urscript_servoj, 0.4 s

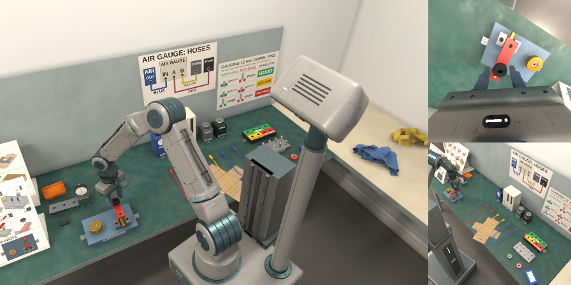R joints 97 38 27 107 -26 41 -163, 181 -478 923, 0 1 -100, 95 31 0, 44. Torso joints 561. Base. Camera 460 385 1908, -53 -56 -63, -74 67 3
servoj([1.6886, 0.6682, 0.4797, 1.8688, -0.4508, 0.7205, -2.8395])
rq_move(153)
set_torso([0.561])
set_base([0.000, 0.000, 0.0000])

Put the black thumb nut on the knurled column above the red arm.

servoj([1.7068, 0.6773, 0.5014, 1.8774, -0.4805, 0.7032, -2.8159])
